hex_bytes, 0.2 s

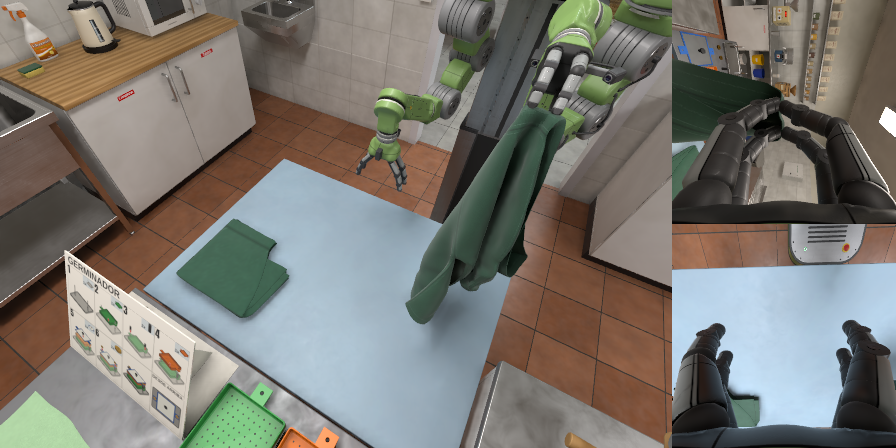R 150 745 817, 0 100 0, 86 0 -51, 126, tips 18 -74 147, 18 74 147, -18 74 147, -18 -74 147. L 320 281 464, -50 16 -85, -9 -99 -14, 0, tips 17 1 142, 18 -9 147, -18 -8 147, -18 4 143. Base. Camera 1764, 0 77 64, 100 -1 0

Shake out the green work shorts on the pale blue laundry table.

800800800800800800000800800800800800800800800800800800800800800800800800800FFF800800800800800800800800800800800800800800800
